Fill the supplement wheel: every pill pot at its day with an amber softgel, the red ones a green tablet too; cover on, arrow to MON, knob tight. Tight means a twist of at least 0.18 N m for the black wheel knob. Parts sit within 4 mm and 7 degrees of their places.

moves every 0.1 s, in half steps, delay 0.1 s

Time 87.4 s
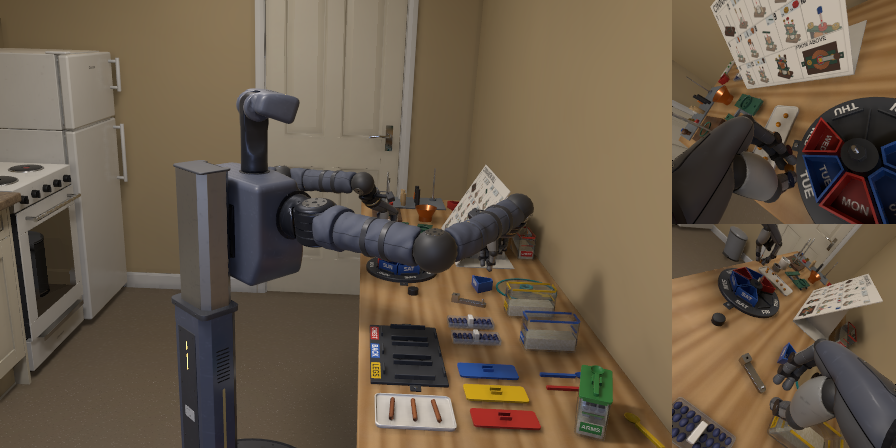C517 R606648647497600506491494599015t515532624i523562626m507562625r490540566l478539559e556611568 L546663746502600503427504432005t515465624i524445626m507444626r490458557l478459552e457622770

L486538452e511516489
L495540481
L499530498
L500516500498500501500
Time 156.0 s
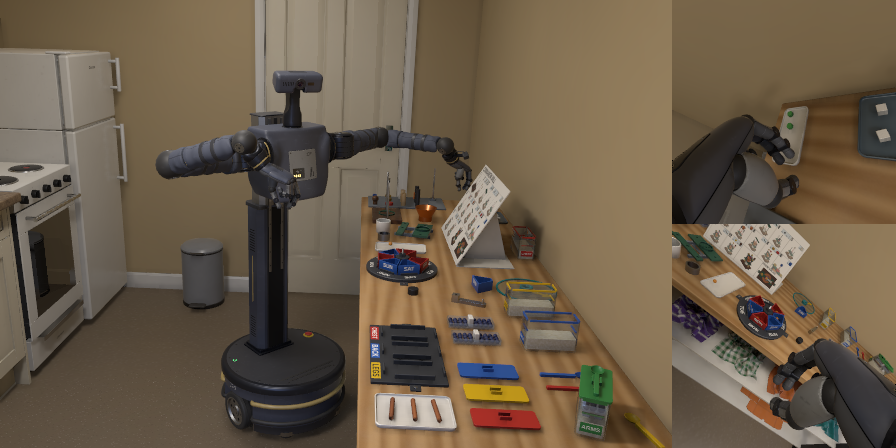C517 R464627711506600502600494502015t515532624i523562626m507562625r490540566l478539559e372606742 L645662928502600502420503440020t515471624i524436626m506435625r490460566l479461559e551613950

L549530569501486497500
L529538536501490497500
L509534512502494499500
L502516499
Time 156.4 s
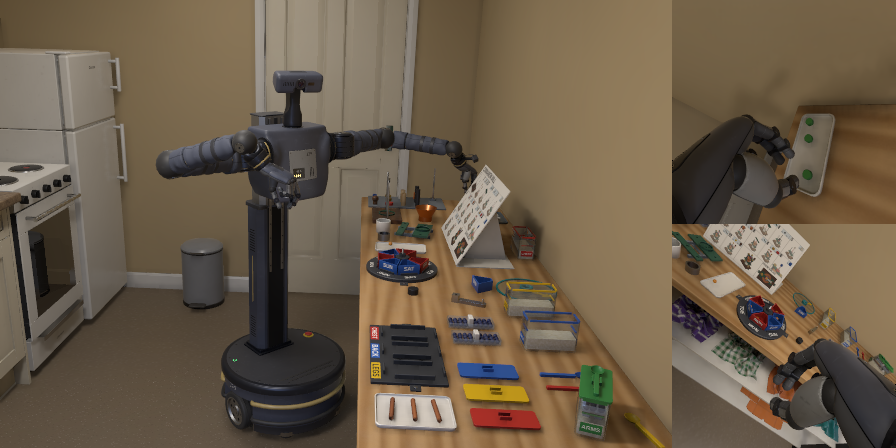C517 R464627711506600502600494502015t515532624i523562626m507562625r490540566l478539559e372606742 L653669941502600502426503433020t515471624i524436626m506435625r490460566l479461559e556614947

hold
hold
hold
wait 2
L501500497
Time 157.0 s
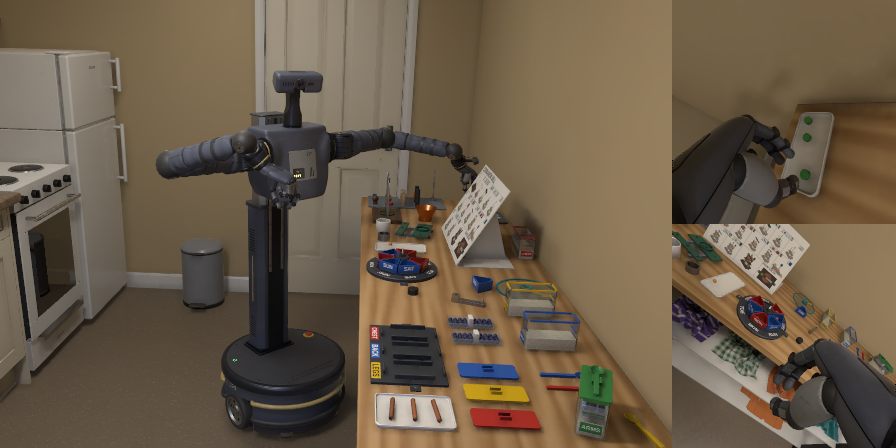C517 R464627711506600502600494502015t515532624i523562626m507562625r490540566l478539559e372606742 L654670940502600502426503433020t515471624i524436626m506435625r490460566l479461559e557613947

hold
hold
hold
L500522500500498500500
L498542501
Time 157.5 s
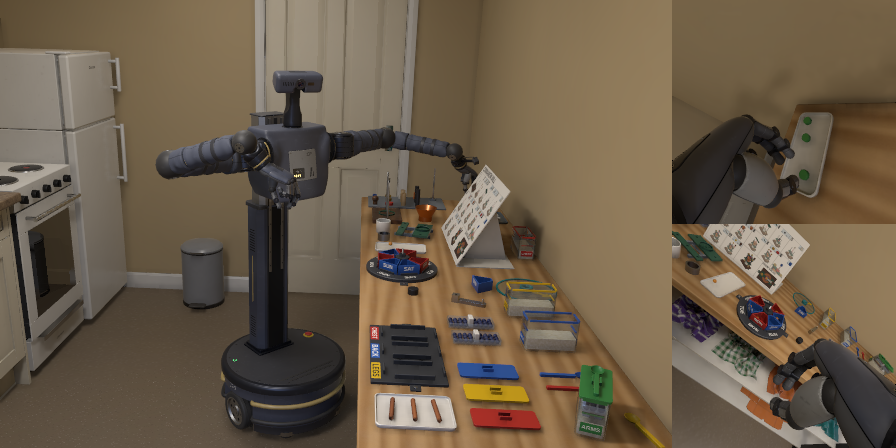C517 R464627711506600502600494502015t515532624i523562626m507562625r490540566l478539559e372606742 L654670940502600502426503433020t515471624i524436626m506435625r490460566l479461559e557613946

L498548501
L500544500
L500526500
hold
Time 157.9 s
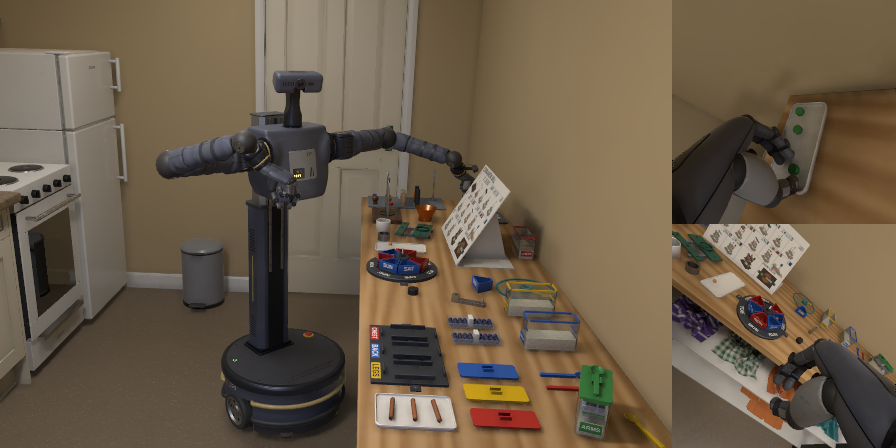C517 R464627711506600502600494502015t515532624i523562626m507562625r490540566l478539559e372606742 L654680940502600502426503432020t515471624i524436626m506435625r490460566l479461559e558613945

hold
hold
hold
Lt500496500i500505500m500504500
Li500506500
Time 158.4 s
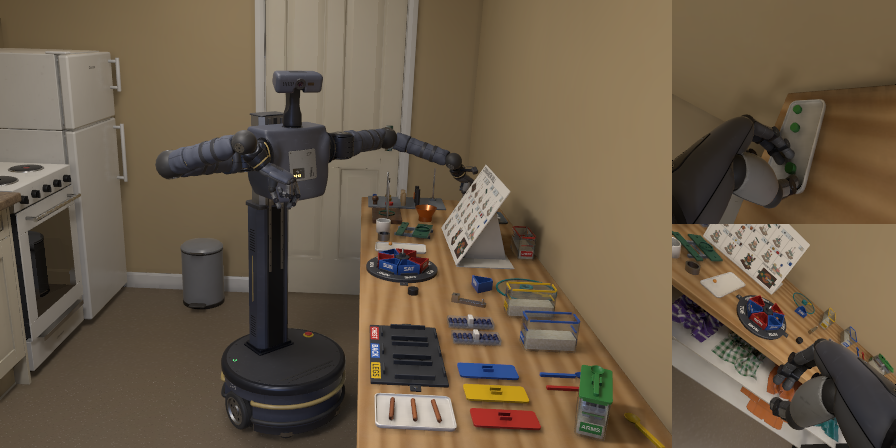C517 R464627711506600502600494502015t515532624i523562626m507562625r490540566l478539559e372606742 L654681940502600502426503432020t515471624i524436626m506435625r490460566l479461559e558613945

Lt500496500i500506500m500504500
Lt500496500i500506500m500505500
Lt500496500i500506500
Lt500496500i499507499m500505500
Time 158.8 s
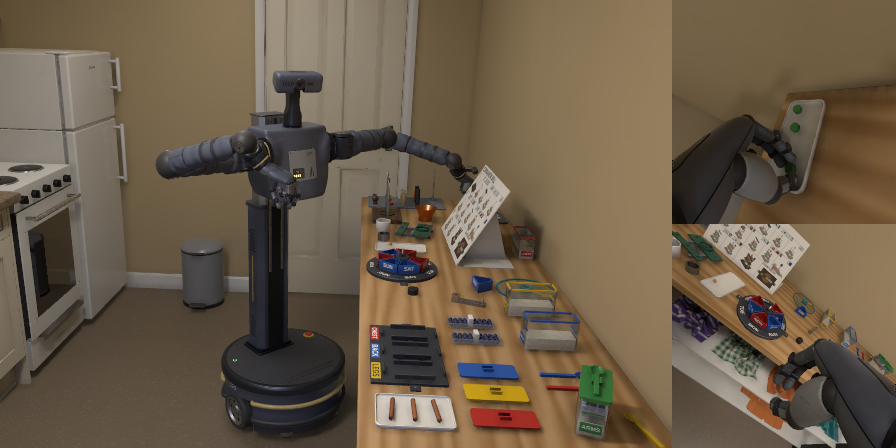C517 R464627711506600502600494502015t515532624i523562626m507562625r490540566l478539559e372606742 L654681940502600502426503432010t515466624i524442626m506440625r490460566l479461559e558613945

Lt500501500i499501499m500502500
Lt501495499i499503499m500501499r500499499
Lt501491497i499504498m500502498r500500497l500500498
Li499504499l501500497
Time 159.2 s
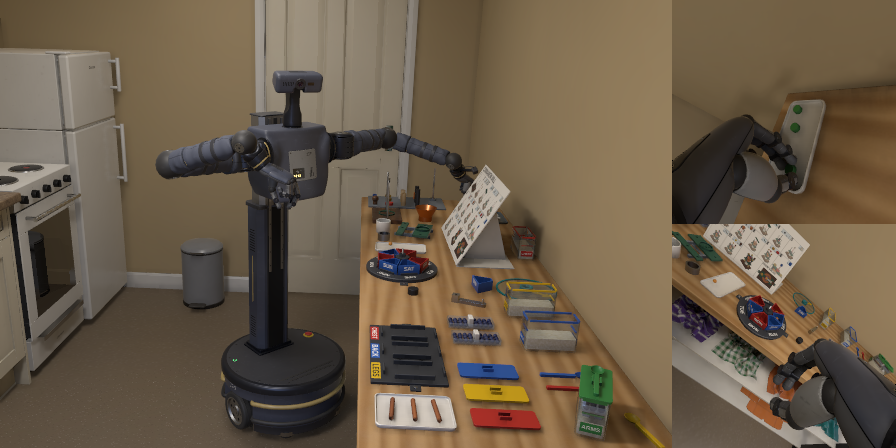C517 R464627711506600502600494502015t515532624i523562626m507562625r490540566l478539559e372606742 L654681940502600502426503432007t515466625i524445626m506443625r490460566l479461559e558613945

Li499505499m500503499r500500497
Lr500500497l501499498
Li499506498r500500497l500500498
L500496500r500500497l500500498
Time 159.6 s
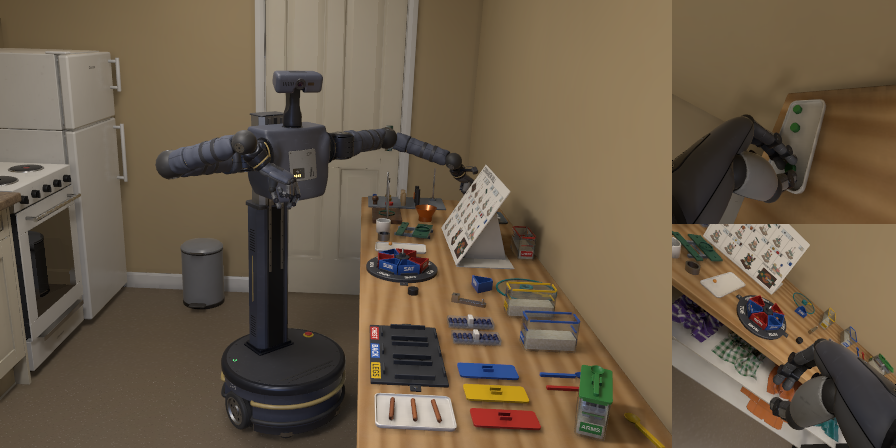C517 R464627711506600502600494502015t515532624i523562626m507562625r490540566l478539559e372606742 L654681940502600502426503432005t515464624i524445626m506443625r490460562l479460556e558613945

L500478500
L499452496r500499498l500499498
L490426480500504500500
L479414461500508500500e480504514
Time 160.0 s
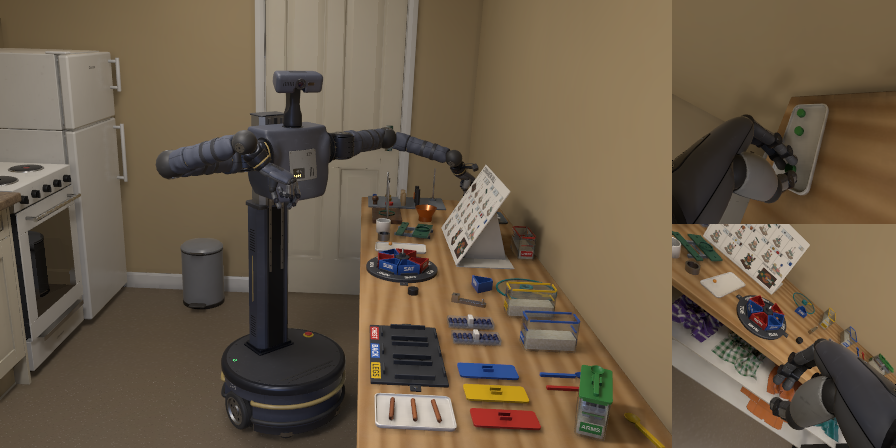C517 R464627711506600502600494502015t515532624i523562626m507562625r490540566l478539559e372606742 L654676940502600502426503432005t515465624i525446626m506443625r490460559l479460554e557613946

L463436429500514500500i498504499r500499499l500499499e482508513
L448470400500518500500
L441492388500520500500
L440500386501520502500
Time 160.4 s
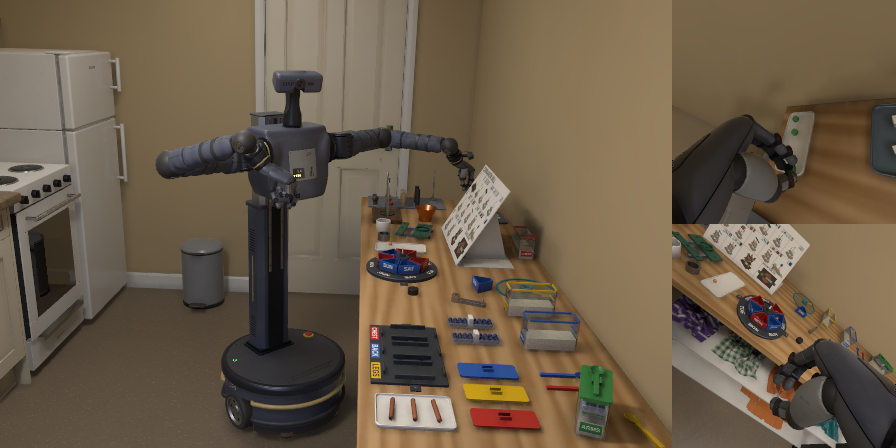C517 R464627711506600502600494502015t515532624i523562626m507562625r490540566l478539559e372606742 L646662925503600502420504440005t515464624i524445626m506443625r490459558l478459552e553614949

L439502384499520503500
L439502384498520501500e514500491
L439502384498522501500e522506483
L439502384499522503500i499505498r499499499
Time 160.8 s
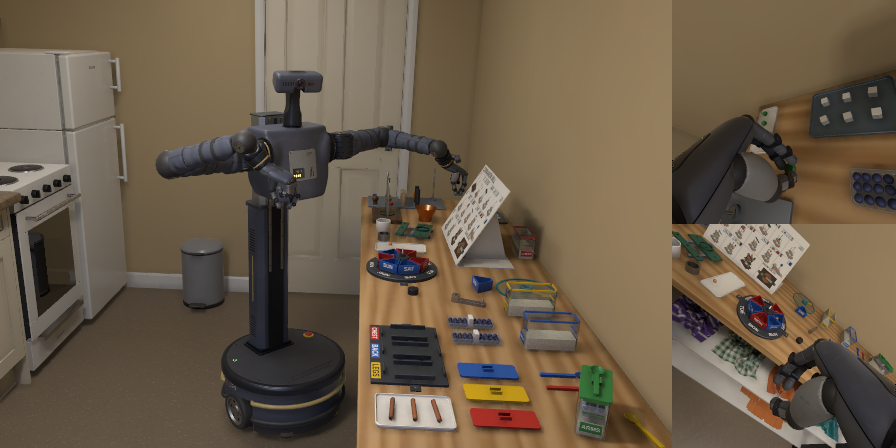C517 R464627711506600502600494502015t515532624i523562626m507562625r490540566l478539559e372606742 L633662901504600502412504452005t515464624i524445626m506443625r490459558l478459552e554613948

L441502383499520503500
L440504386501520502500
L440500386500520500500
L440500386498520501500
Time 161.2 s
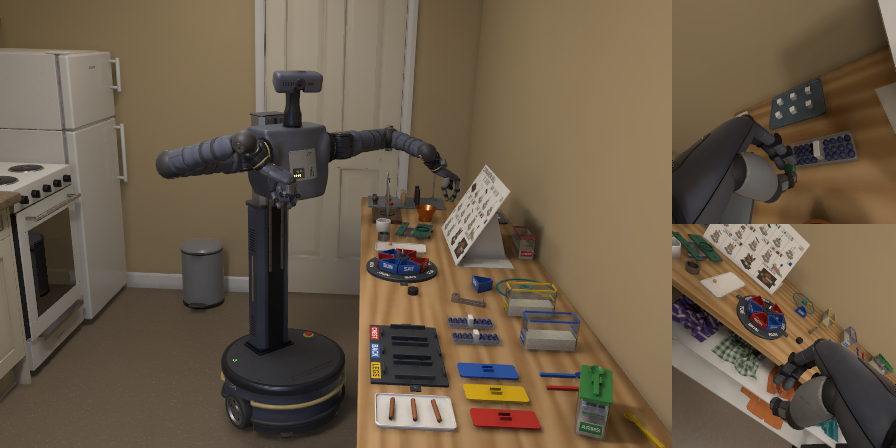C517 R464627711506600502600494502015t515532624i523562626m507562625r490540566l478539559e372606742 L620662876503600501406504467005t515464624i524446626m506443625r490458557l478459552e563612942

L440500386499520503500
L440500386501520502500
L440500386500520500500
Re502500499 L440500386500520500500e556494400
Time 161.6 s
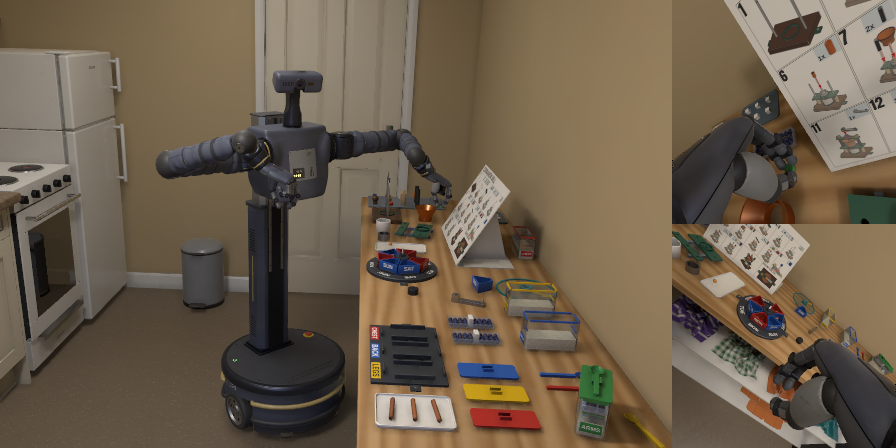C517 R464627711506600502600494502015t515532624i523562626m507562625r490540566l478539559e372606742 L607662851503600501402504481005t515464624i524446626m506443625r490458557l478459552e576612927

L440500386498520501500e549492392
L442500385498520501500e542494384
L441500388500520500500e533494383
L441500388500520500500
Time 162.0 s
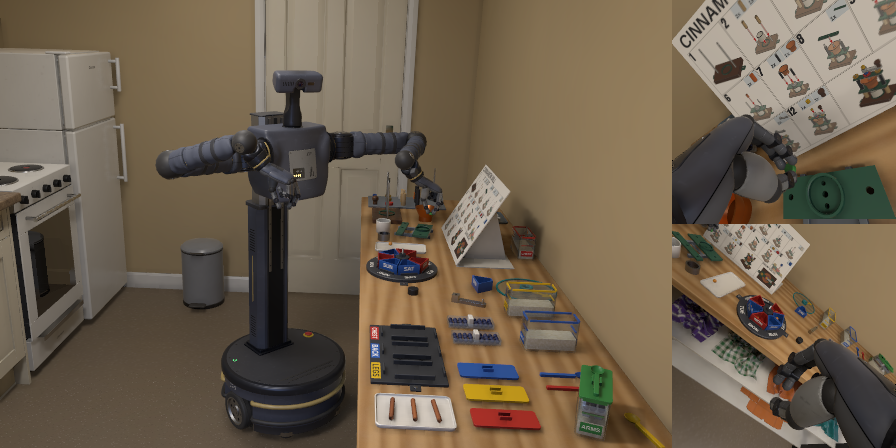C517 R464627711506600502600494502015t515532624i523562626m507562625r490540566l478539559e372606742 L594662826504600500400504496005t515464624i524446626m506443625r490458557l478459552e587611903

L441500388501520502500
L440500386498520501500
L440500386498520501500e494498382
L441500388500520500500e485496386
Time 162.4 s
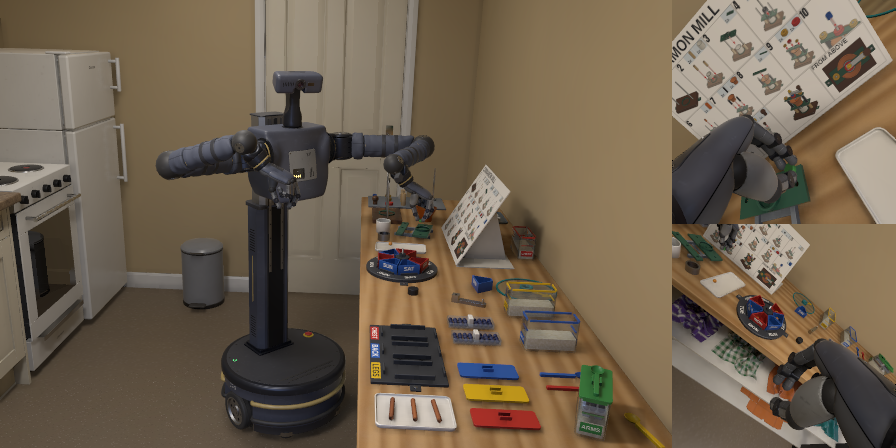C517 R464627711506600502600494502015t515532624i523562626m507562625r490540566l478539559e372606742 L580662801503600500401504511005t515464624i524446626m506443625r490458557l478459552e590611876

L441500388500522500500e476496390
L440500386498522501500e470502396
L440496386498520501500e459498396
Re500500500 L441500388498520501500e453498402
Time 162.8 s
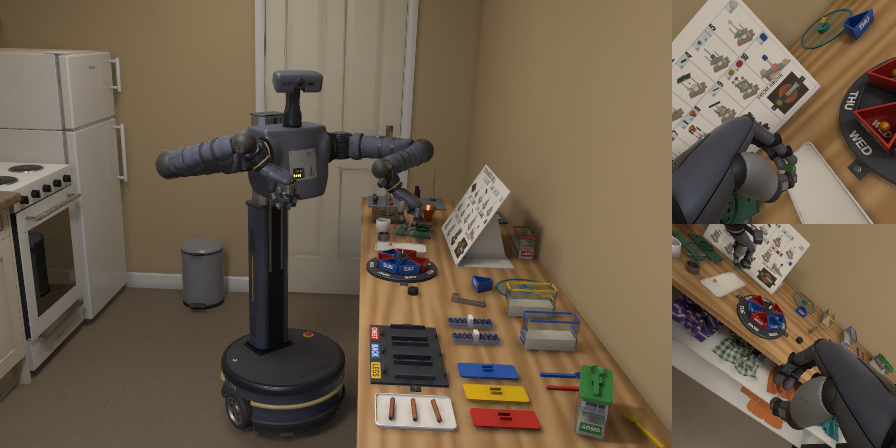C517 R464628711506600502600494502015t515532624i523562626m507562625r490540566l478539559e372606742 L567662776503600500404503526005t515464624i524446626m506443625r490458557l478459552e585610851

L441500388500520500500e448498408
L441498388497520499500
L441500388497520499500
L443502389498520501500
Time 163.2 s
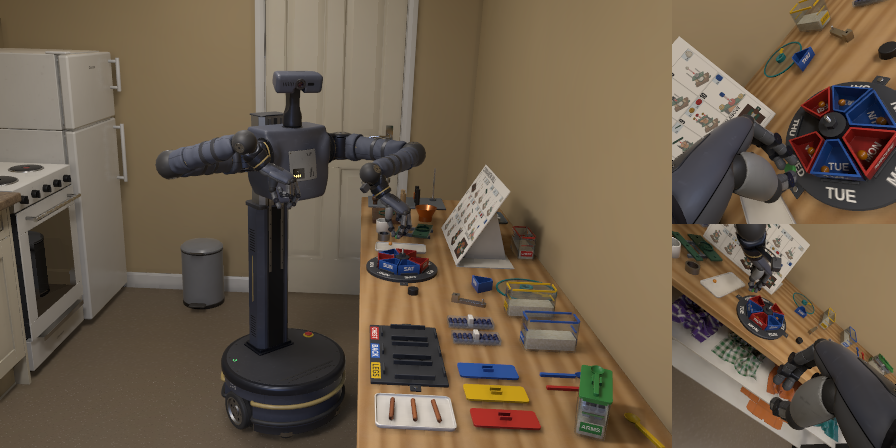C517 R464627711506600502600494502015t515532624i523562626m507562625r490540566l478539559e372606742 L554662751503600499409503540005t515464624i524446626m506443625r490458557l478459552e573610830

L452514407498518501500e438508438
L466528432497516499500
L484538463497510499500
L496540491
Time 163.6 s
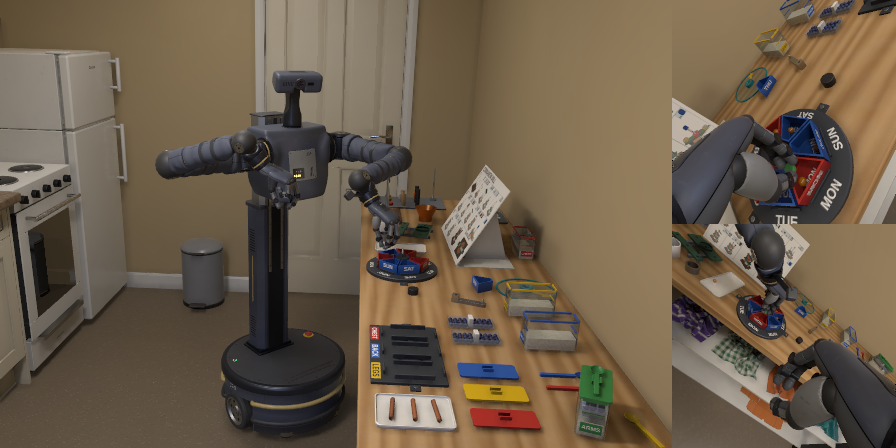C517 R464627711506600502600494502015t515532624i523562626m507562625r490540566l478539559e372606742 L543665731503600499415503552005t515464624i524446626m506443625r490458557l478459552e560612816

L503526501
L503510503
hold
hold
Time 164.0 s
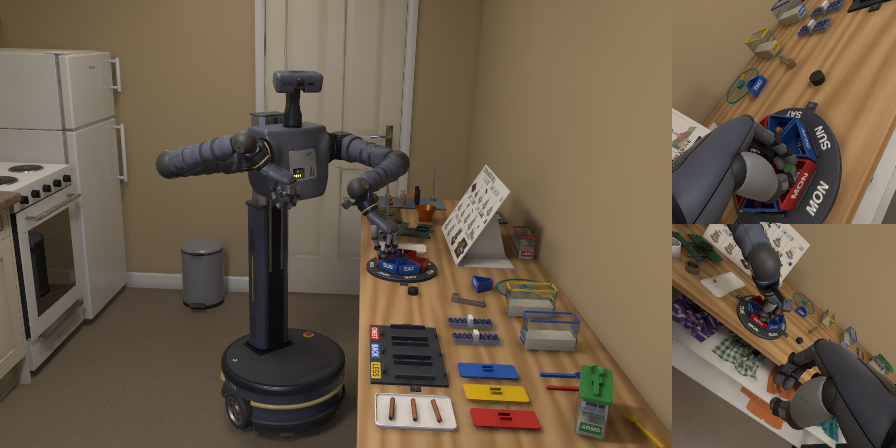C517 R464627711506600502600494502015t515532624i523562626m507562625r490540566l478539559e372606742 L543671729503600498416504554005t515464624i524446626m506443625r490458557l478459552e558615815

hold
hold
L501500502
hold
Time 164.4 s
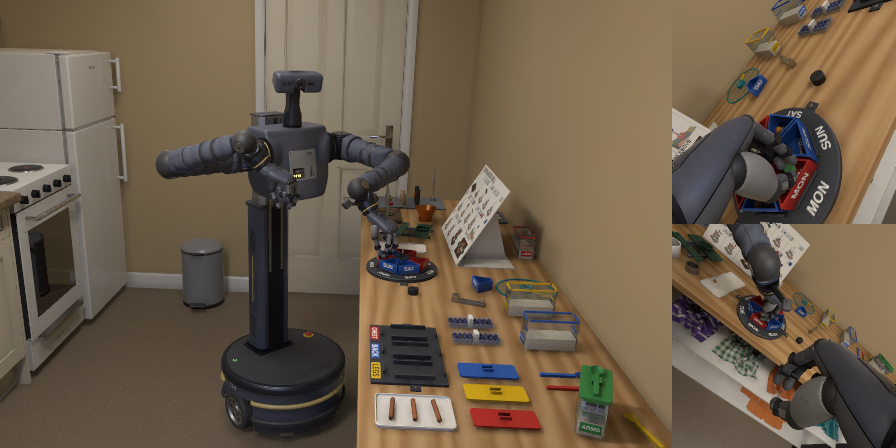C517 R464627711506600502600494502015t515532624i523562626m507562625r490540566l478539559e372606742 L543671730503600498416504554005t515464624i524446626m506443625r490458557l478459552e559615815

L501500502
hold
hold
Lt501495499i499503499
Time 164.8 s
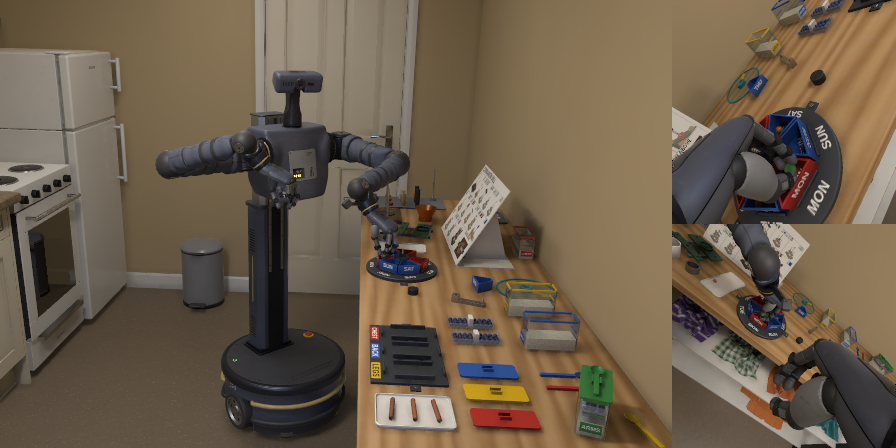C517 R464627711506600502600494502015t515532624i523562626m507562625r490540566l478539559e372606742 L543671730503600498416504554005t515464624i524446626m506443625r490458557l478459552e559615816

L500498500t500498500i500501500m500501500
L500496500t500501500i500499500m500499500
Lt500502500i500498500m500498500
Lt500503500i500497500m500496500
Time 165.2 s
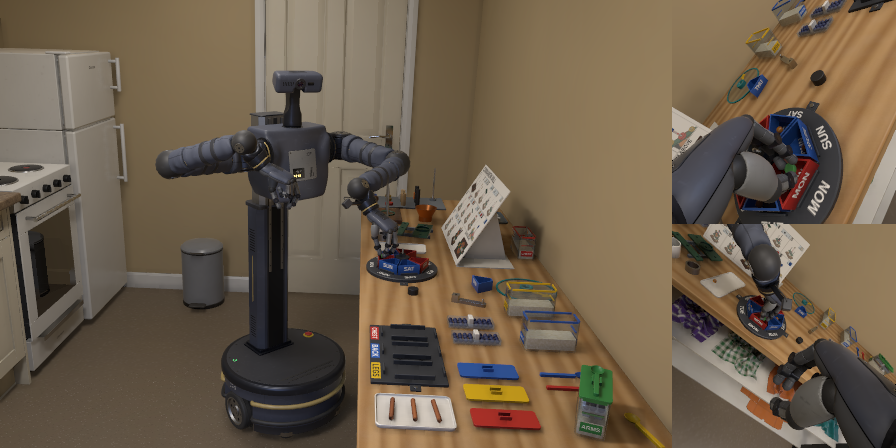C517 R464627711506600502600494502015t515532624i523562626m507562625r490540566l478539559e372606742 L543670730503600498416504554008t515466625i524444626m506442625r490458557l478459552e559615816

Lt500504500i500496500m500495500
Lt500504500i500492500m500495500r500501504l500501502
Li500493499l501503503
Li500496499l501502504
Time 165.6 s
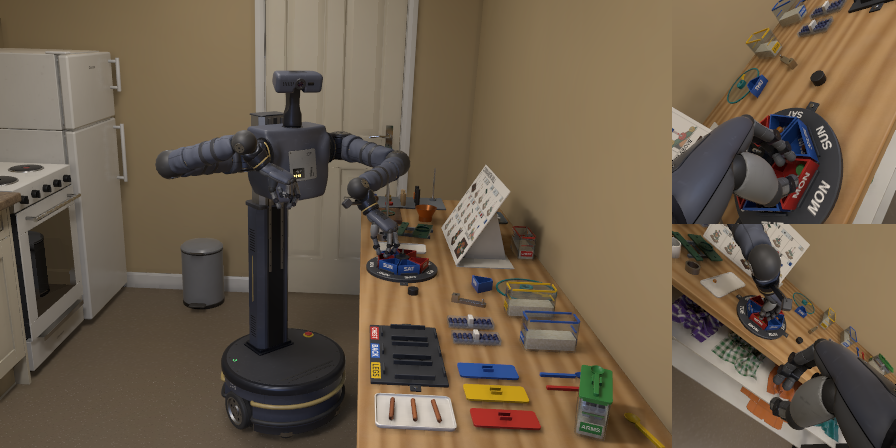C517 R464627711506600502600494502015t515532624i523562626m507562625r490540566l478539559e372606742 L543670730503600498416504554018t514470625i524438626m506437625r490459559l478459553e559615816

Lr501502504l500500502
Ll500500502
L501496502r500501503l500500502
L501478508
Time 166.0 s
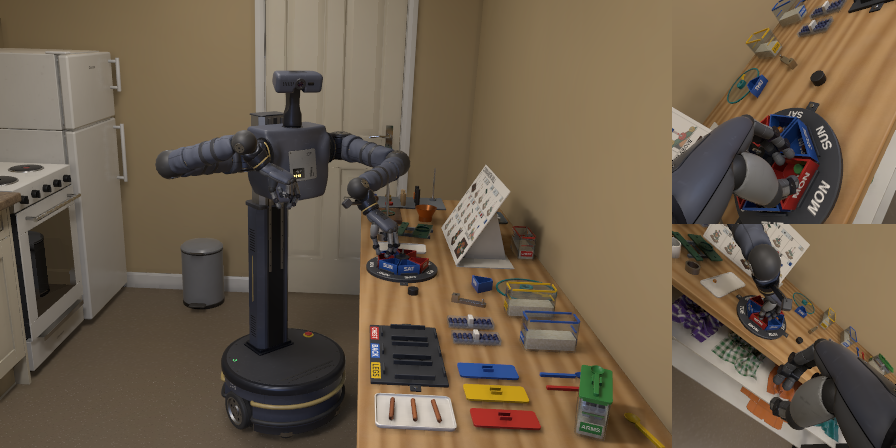C517 R464627711506600502600494502015t515532624i523562626m507562625r490540566l478539559e372606742 L543670730503600498416504554020t514471624i524436625m506436625r491461564l478461557e559615816

L506460521500496500500r500499501l500500502
Re500500500 L519460555500490500500r500499501e538472533
L532470591501486502500r500499501e556474554
L540484613501484502500l501500501
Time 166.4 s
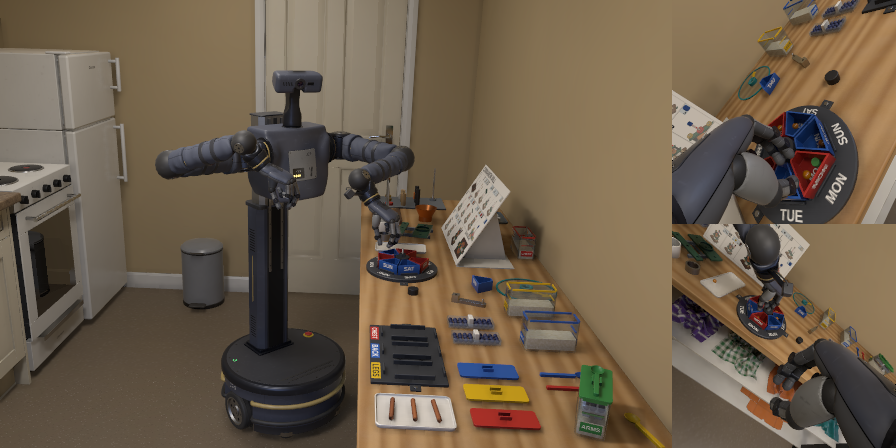C517 R464628711506600502600494502015t515532624i523562626m507562625r490540566l478539559e372606742 L545663738503600498413504550020t514471624i524436625m506436625r490460565l478461559e563611819

L541496621500482500500
L540500624502480499500
L540502624503480501500e554502587
L542502623503482501500e547496591
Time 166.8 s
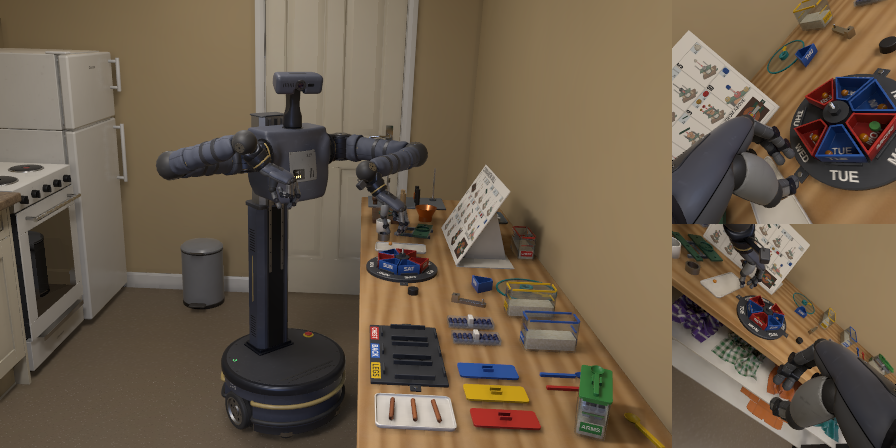C517 R464627711506600502600494502015t515532624i523562626m507562625r490540566l478539559e372607742 L554662764503600498407504537020t514471624i524436625m506436625r490460566l479461559e577610836

L544502622502482499500e543496597
L546502624502480499500e536486602
L548500621503480501500e531476610
L548502621503480501500e521484614
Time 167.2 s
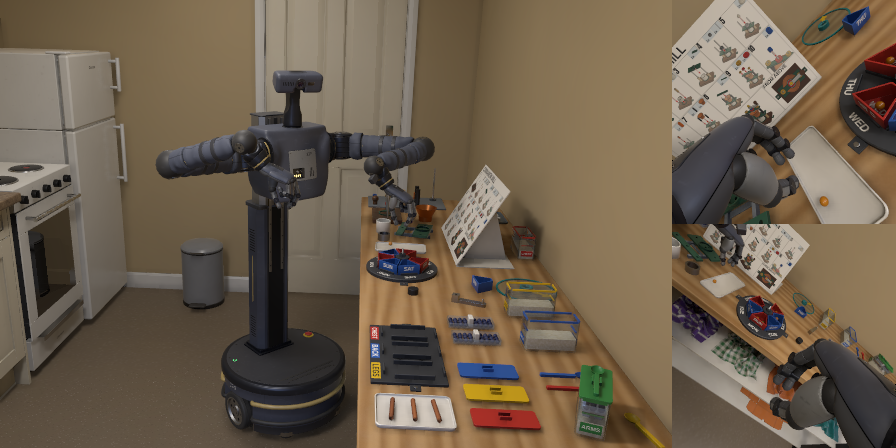C517 R464627711506600502600494502015t515532624i523562626m507562625r490540566l478539559e372606742 L564662790504600498403504524020t514471624i524436625m506436625r490460566l479461559e587608857

L549502620503482501500
L553500619500482500500
L555500618500480500500
L556500616502480499500
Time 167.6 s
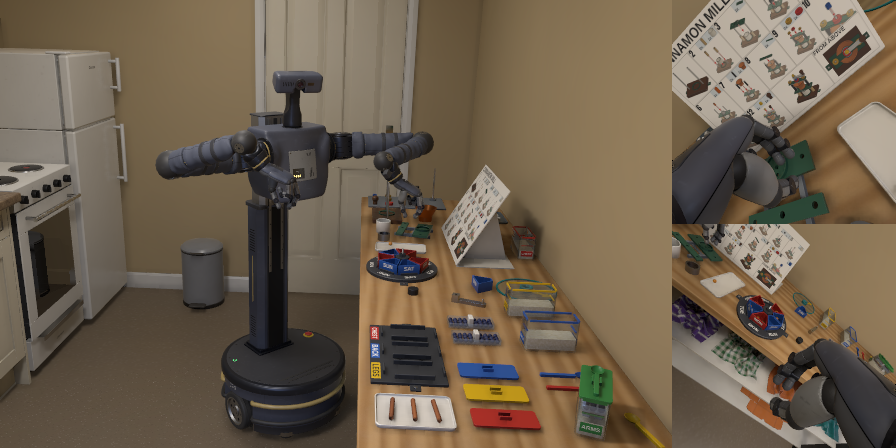C517 R464627711506600502600494502015t515532624i523562626m507562625r490540566l478539559e372606742 L575662816503600499401503510020t514471624i524436625m506436625r490460566l479461559e590608885

L557500613502482499500
L561500612503482501500
L563500611502482499500
L565500610500480500500
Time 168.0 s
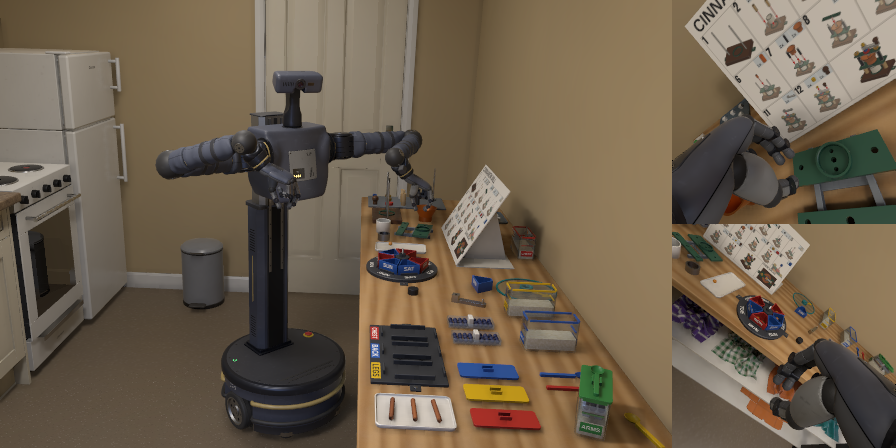C517 R464627711506600502600494502015t515532624i523562626m507562625r490540566l478539559e372606742 L588662841503600500400503496020t514471624i524436625m506436625r490460566l479461559e582610915

L567500610500480500500
L569500609502482499500
L571500608502482499500
L572500606500480500500e431514560
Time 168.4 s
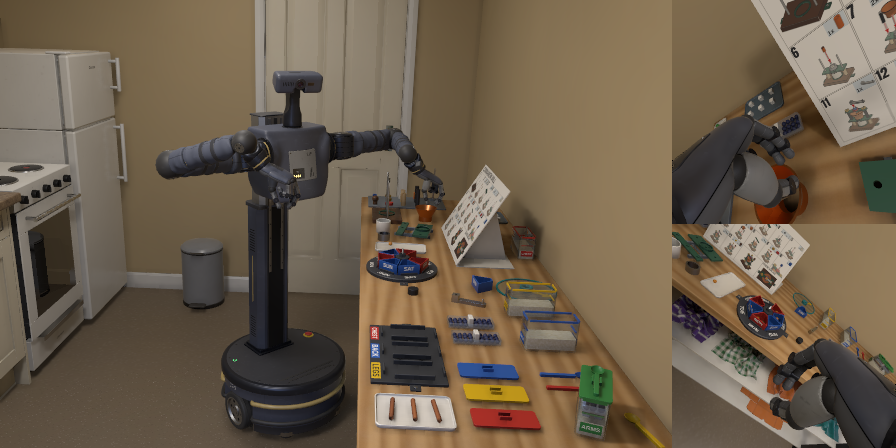C517 R464627711506600502600494502015t515532624i523562626m507562625r490540566l478539559e372606742 L603662865503600501402503483020t514471624i524436625m506436625r490460566l479461559e566613938

L574498605499480498500
L575500602501482497500
L577500602502482499500
L580500600500482500500e479506512
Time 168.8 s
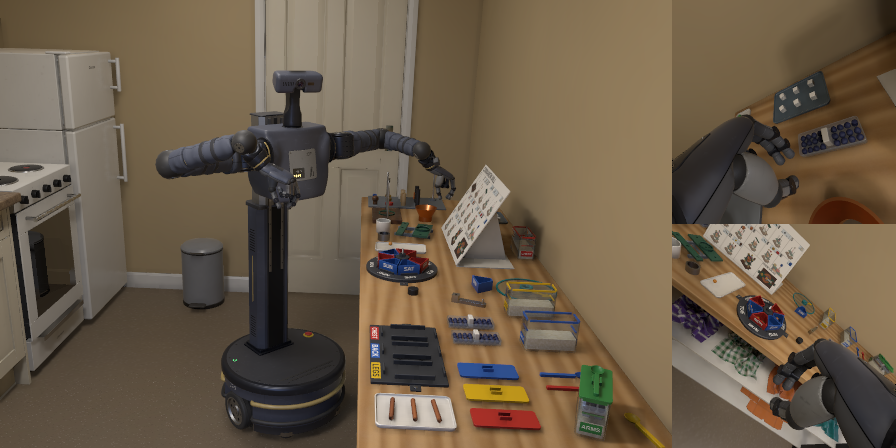C517 R464627711506600502600494502015t515532624i523562626m507562625r490540566l478539559e372606742 L619662888503600501405503469020t514471624i524436625m506436625r490460566l479461559e553614949

L582500598499480498500e489508506
L583500597501480497500
L585500596502482499500
L586498594500482500500
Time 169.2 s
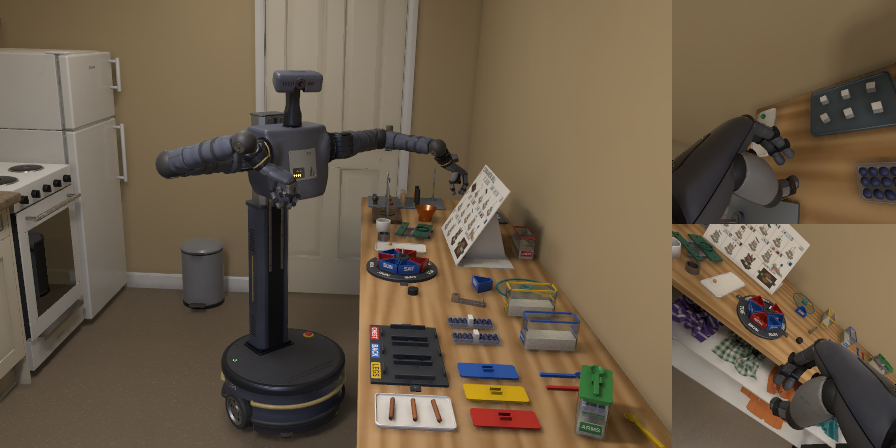C517 R464627711506600502600494502015t515532624i523562626m507562625r490540566l478539559e372606742 L637662909502600502411503455020t514471624i524436625m506436625r490460566l479461559e551615950

L588498591499482498500e529498481
L588500591501482497500e539500473
L585502590501480497500e547496465
L581512585502480499500e553494454
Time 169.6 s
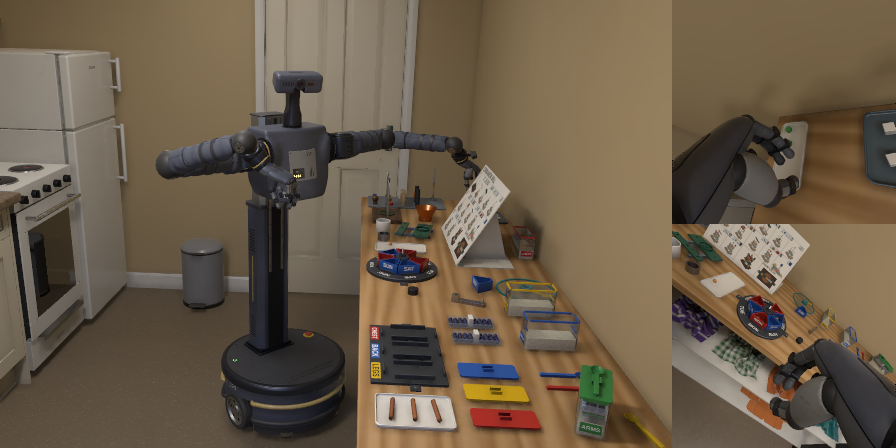C517 R464627711506600502600494502015t515532624i523562626m507562625r490540566l478539559e372606742 L655662930502600501417502444020t514471624i524436625m506436625r490460566l479461559e557614946

L572524573502482499500
L549534546501486497500
L522538519501490497500
L507524502501494497500
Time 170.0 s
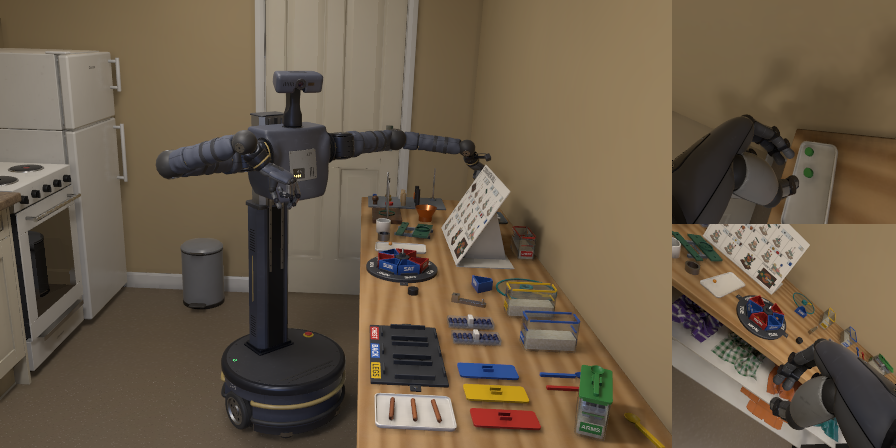C517 R464627711506600502600494502015t515532624i523562626m507562625r490540566l478539559e372606742 L668668944502600502425502434020t514471624i524436625m506436625r490460566l479461559e567613937

hold
L499500498
hold
hold
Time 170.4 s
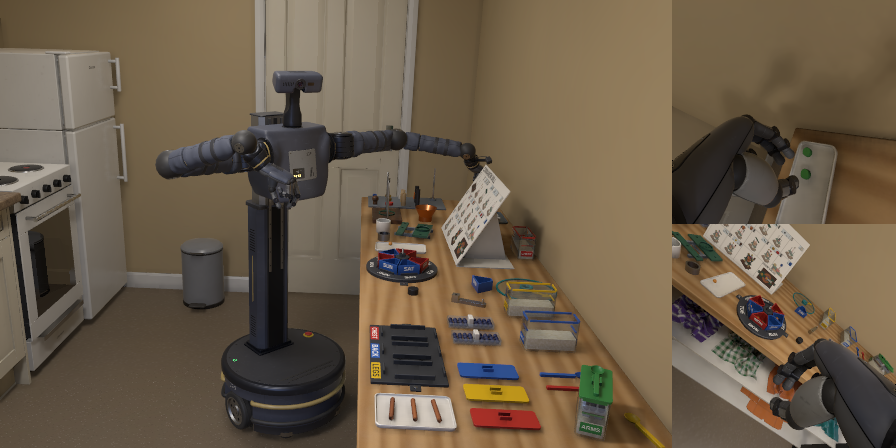C517 R464627711506600502600494502015t515532624i523562626m507562625r490540566l478539559e372606742 L668670944503600502426503433020t514471624i524436625m506436625r490460566l479461559e569613936

hold
L501500497
L500500496
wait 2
L500500500
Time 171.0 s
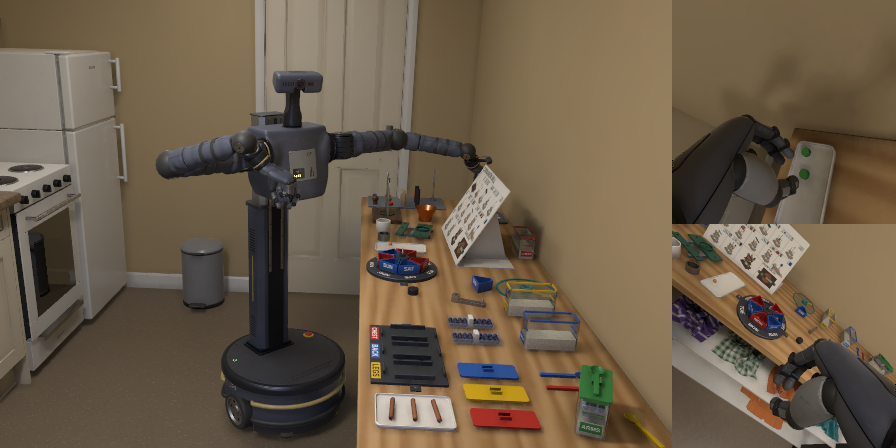C517 R464627711506600502600494502015t515532624i523562626m507562625r490540566l478539559e372606742 L669670943503600502426503433020t514471624i524436625m506436625r490460566l479461559e569613935

hold
L500512500
L501534502
L501546502
L502548499
L500534500
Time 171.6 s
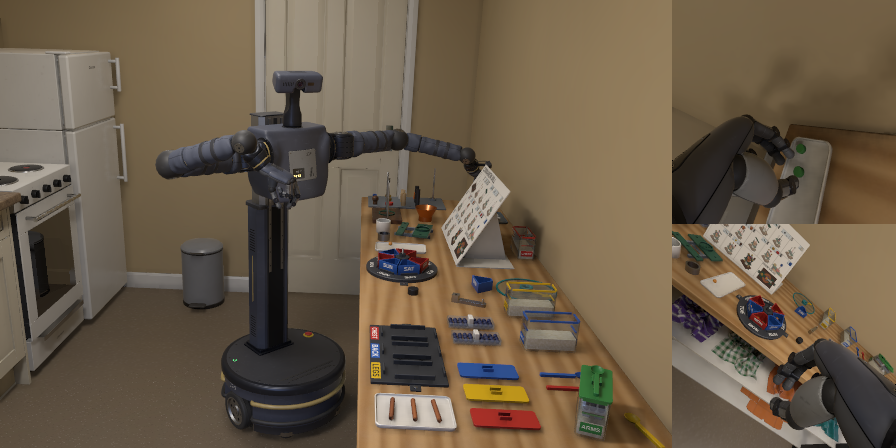C517 R464627711506600502600494502015t515532624i523562626m507562625r490540566l478539559e372606742 L669676944503600502426503433020t514471624i524436625m506436625r490460566l479461559e570613934

L500514500
hold
Lt501500500
hold
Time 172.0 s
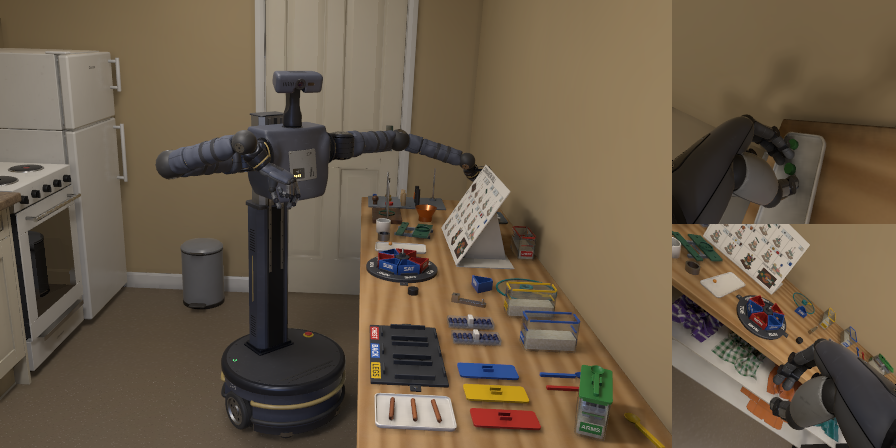C517 R464627711506600502600494502015t515532624i523562626m507562625r490540566l478539559e372606742 L669681944503600502426504433020t514471624i524436625m506436625r490460566l479461559e571613933

Lt500495500i500504500m500505500
hold
Lt500495500i500505500m500505500
Lt500495500i500505500m500505500
Lt500495500i500505500m500505500
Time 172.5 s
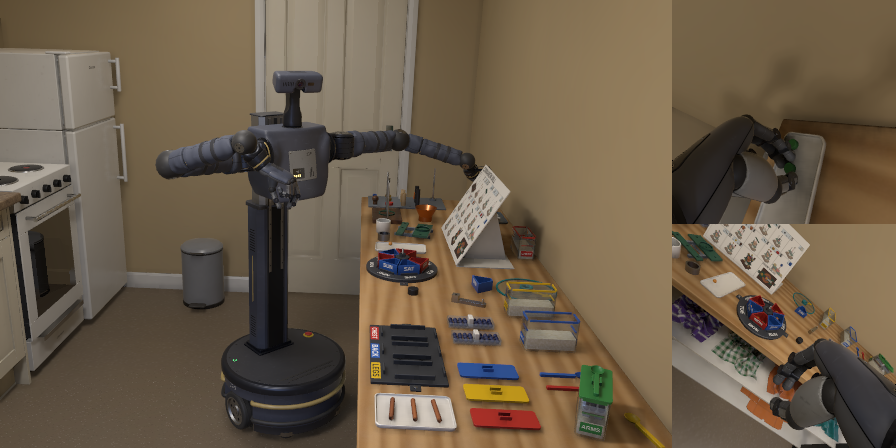C517 R464627711506600502600494502015t515532624i523562626m507562625r490540566l478539559e372606742 L669681944503600502426503433010t515466625i524441625m506441625r490460566l479461559e571613933

Lt500500499i500505500m500501500
Lt500500499i499505500
Lt500494498i499501499m500503498
Lt501490498i499501499m500505498r500500498l500500498
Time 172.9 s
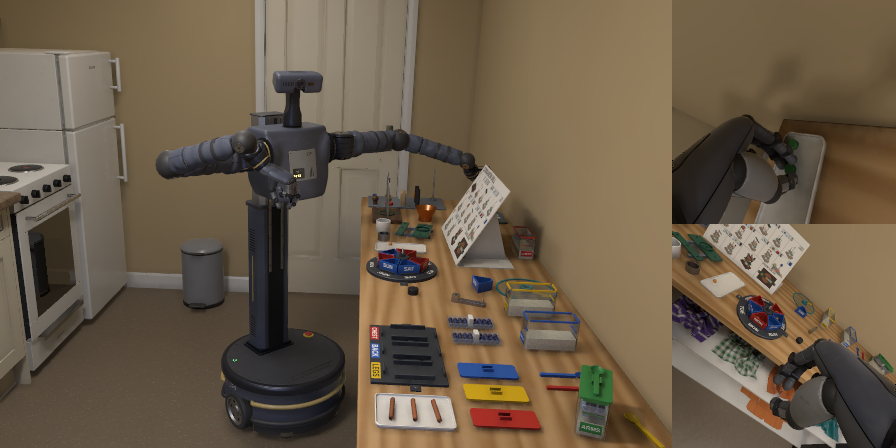C517 R464627711506600502600494502015t515532624i523562626m507562625r490540566l478539559e372606742 L669681944503600502426504433008t515466624i524445626m506442626r490460566l479461559e571613933

Lt501491498m500504499r500500497
Ll500500497
Lt500494498i499503499r500500497
Lr500500497l500499498
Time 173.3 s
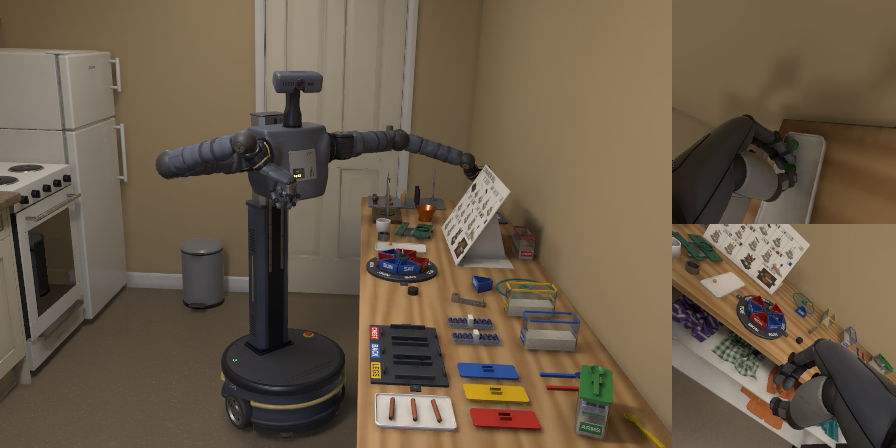C517 R464627711506600502600494502015t515532624i523562626m507562625r490540566l478539559e372606742 L669681944503600502426504433006t515464624i524444626m507443626r490460563l479461557e571613933

hold
hold
L500478500r500499499l500500499
L497450497
L485424482500504500500
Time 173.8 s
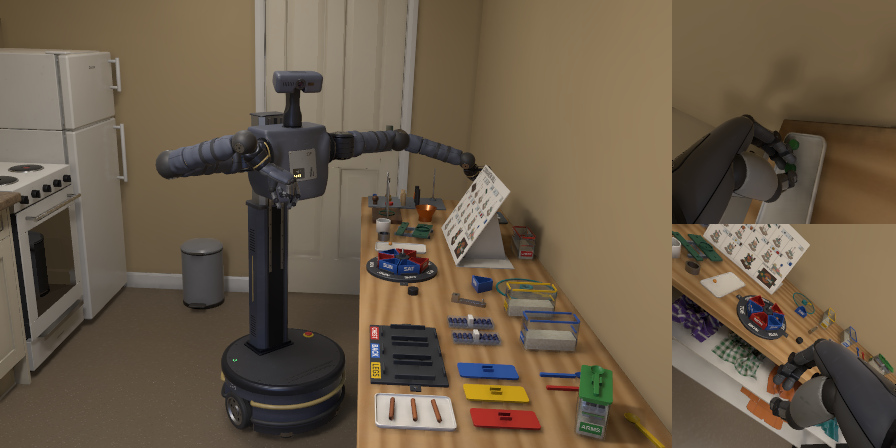C517 R464627711506600502600494502015t515532624i523562626m507562625r490540566l478539559e372606742 L669679944503600502426503433006t515464624i524444626m507443626r490459560l478460555e570613934

L468414465501508502500
L443436440500512500500t500493499m499505498r500500499e454508543
L423470416500514500500t500492498l500499499e450514544
L413492405500516500500i500504499r499499498l500499498
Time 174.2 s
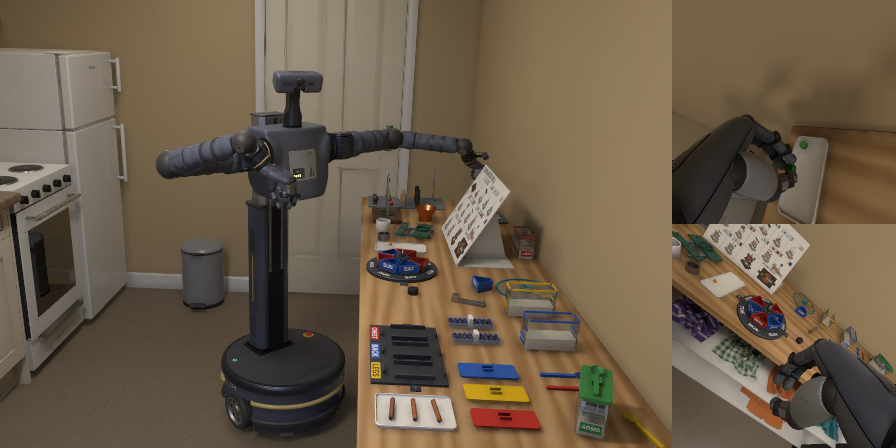C517 R464627711506600502600494502015t515532624i523562626m507562625r490540566l478539559e372606742 L662663936503600502423504437006t515464624i524444626m506443626r490459560l478460554e563613941

L412500403499518503500
L411504401499518503500
L411504399499516503500
L413504398499516503500e491502505
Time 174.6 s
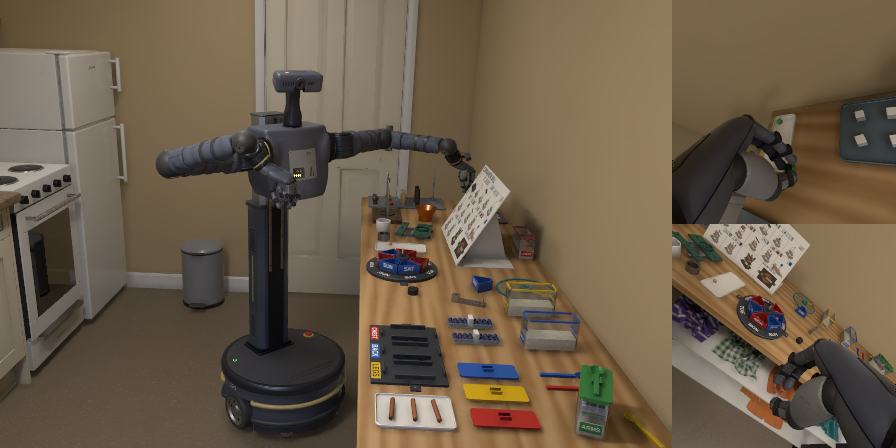C517 R464627711506600502600494502015t515532624i523562626m507562625r490540566l478539559e372606742 L643662915503600502415504447005t515464625i524445626m506443626r490458558l478459553e554615948

L416502397499518503500e500504500
L418504394499518503500e514500491
L419504394499518503500e525496482
L422504390499518503500e537496473
